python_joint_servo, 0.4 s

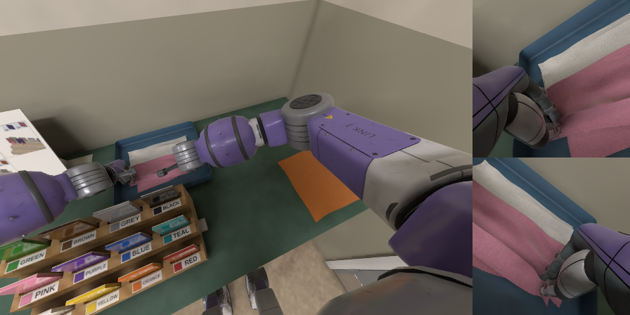R joints 91 11 -105 88 -152 66 -90, 506 69 20, 3 1 -100, 99 15 3, 0, tips 15 38 125, 21 51 126, 5 50 126, -13 47 122. L joints 89 61 -102 106 25 -55 92, 495 284 19, 1 -1 -100, -96 -29 -1, 0, tips 16 -42 122, 21 -56 124, 4 -55 124, -12 -52 122. Torso joints 464. Base. Head -15 55. Camera 139 -19 541, 56 -15 -82, -26 -97 0
right.servo_j([1.596, 0.198, -1.840, 1.544, -2.651, 1.146, -1.564])
right.gripper.move(0.000)
right.move_thumb(0.015, 0.038, 0.125)
right.move_index(0.021, 0.051, 0.126)
right.move_middle(0.005, 0.050, 0.126)
right.move_ring(-0.013, 0.047, 0.122)
left.servo_j([1.545, 1.058, -1.787, 1.848, 0.431, -0.967, 1.605])
left.gripper.move(0.000)
left.move_thumb(0.016, -0.042, 0.122)
left.move_index(0.021, -0.056, 0.124)
left.move_middle(0.004, -0.055, 0.124)
left.move_ring(-0.012, -0.052, 0.122)
torso.move(0.464)
base.move(0.000, 0.000, 0.000)
head.move(-0.262, 0.958)

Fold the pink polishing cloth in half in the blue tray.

right.servo_j([1.593, 0.192, -1.842, 1.524, -2.651, 1.135, -1.569])
right.move_thumb(0.017, 0.060, 0.117)
right.move_index(0.020, 0.040, 0.122)
right.move_middle(0.005, 0.044, 0.123)
left.servo_j([1.542, 1.051, -1.790, 1.837, 0.434, -0.963, 1.603])
left.move_thumb(0.017, -0.052, 0.118)
left.move_index(0.020, -0.049, 0.122)
left.move_middle(0.004, -0.052, 0.123)
head.move(-0.260, 0.958)
